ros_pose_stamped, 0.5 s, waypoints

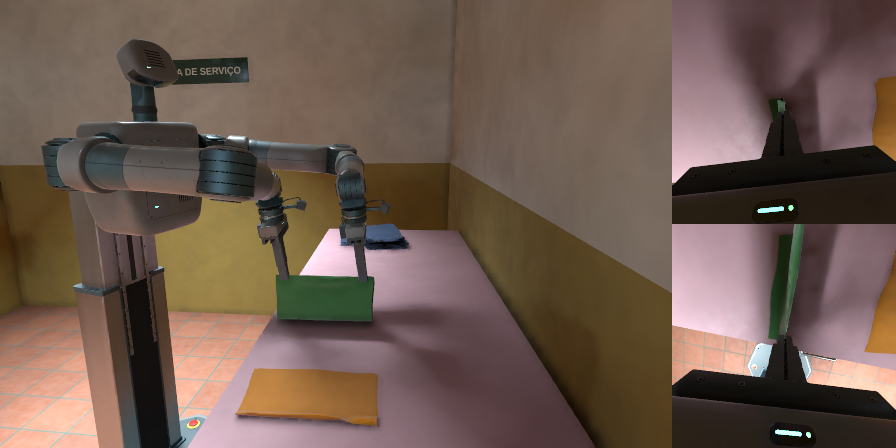R 415 99 972, 10 12 -99, 30 -95 -9, 2. L 629 166 971, 9 12 -99, 30 -95 -9, 2. Base. Camera 998 -888 1371, -38 90 -22, 92 39 -2
right_pose: {position: {x: 0.4151, y: 0.0992, z: 0.9717}, orientation: {x: -0.986, y: -0.149, z: -0.056, w: 0.053}}
right_gripper: {position: 0.0022}
left_pose: {position: {x: 0.6293, y: 0.1658, z: 0.9710}, orientation: {x: -0.986, y: -0.149, z: -0.053, w: 0.052}}
left_gripper: {position: 0.0022}
base: {forward: 0.0000, left: 0.0000, turn_left: 0.000}

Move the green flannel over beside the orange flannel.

right_pose: {position: {x: 0.4555, y: -0.0293, z: 0.8815}, orientation: {x: -0.976, y: -0.141, z: -0.039, w: 0.163}}
right_gripper: {position: 0.0011}
left_pose: {position: {x: 0.6687, y: 0.0368, z: 0.8808}, orientation: {x: -0.976, y: -0.142, z: -0.037, w: 0.160}}
left_gripper: {position: 0.0009}
